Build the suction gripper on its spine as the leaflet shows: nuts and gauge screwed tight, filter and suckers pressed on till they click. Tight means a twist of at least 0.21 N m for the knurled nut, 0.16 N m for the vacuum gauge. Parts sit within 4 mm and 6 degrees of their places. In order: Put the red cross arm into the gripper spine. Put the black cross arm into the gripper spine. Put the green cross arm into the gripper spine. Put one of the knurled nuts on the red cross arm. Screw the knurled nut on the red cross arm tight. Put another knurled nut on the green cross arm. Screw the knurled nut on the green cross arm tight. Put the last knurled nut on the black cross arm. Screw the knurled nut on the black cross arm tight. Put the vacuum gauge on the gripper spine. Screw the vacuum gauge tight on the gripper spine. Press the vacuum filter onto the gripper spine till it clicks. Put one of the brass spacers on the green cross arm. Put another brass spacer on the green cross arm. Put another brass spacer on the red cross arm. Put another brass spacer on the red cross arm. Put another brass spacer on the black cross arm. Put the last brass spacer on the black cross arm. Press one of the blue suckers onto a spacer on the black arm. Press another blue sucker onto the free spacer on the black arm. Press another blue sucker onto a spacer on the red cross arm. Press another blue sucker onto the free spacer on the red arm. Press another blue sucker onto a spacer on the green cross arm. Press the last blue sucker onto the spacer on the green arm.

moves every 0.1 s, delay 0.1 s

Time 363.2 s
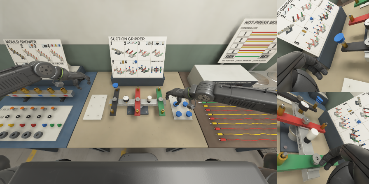C552 R556625328499600501430499571049t513509604i520570605m505570605r492534555l482533550e625554268 L420609348500600500435500424040t513487605i520434606m505434606r492467556l482467550e376552263 E500552

R549538481
R535543487
R523543491499500499500
R512536495e497511507
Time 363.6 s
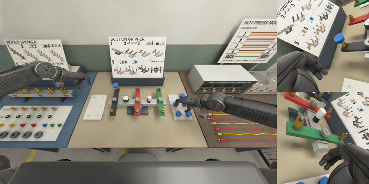C552 R572637322499600501429499571049t513509604i520570605m505570605r492534555l482533550e629557255 L420609348500600500435500424040t513487605i520434606m505434606r492467556l482467550e376552264 E500552

R505527497
R502516498
hold
R500502499
